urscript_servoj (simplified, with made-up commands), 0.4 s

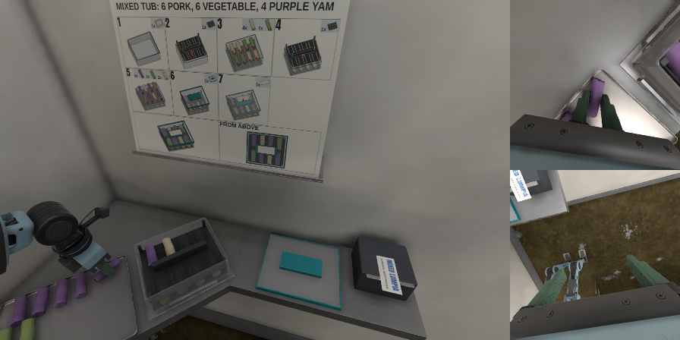R joints 9 113 9 134 105 -72 46, 328 -362 1023, 0 0 -100, 0 -100 0, 110. L joints 74 81 -77 101 79 -58 5, 423 487 822, 16 -5 -99, -29 -96 1, 22. Torso joints 453. Base. Head 14 35. Camera 171 21 1386, 80 20 -57, 24 -97 0
right: servoj([0.1621, 1.9783, 0.1639, 2.3465, 1.8274, -1.2562, 0.8106])
right: rq_move(0)
left: servoj([1.2828, 1.4130, -1.3379, 1.7695, 1.3741, -1.0207, 0.0892])
left: rq_move(205)
set_torso([0.453])
set_base([0.000, 0.000, 0.0000])
set_head([0.2422, 0.6102])

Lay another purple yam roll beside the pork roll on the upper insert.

right: servoj([0.1633, 1.9775, 0.1628, 2.3466, 1.8269, -1.2567, 0.8103])
left: servoj([1.3118, 1.4381, -1.3061, 1.8046, 1.3967, -1.0796, 0.0901])
left: rq_move(214)
set_base([0.000, 0.000, -0.0002])
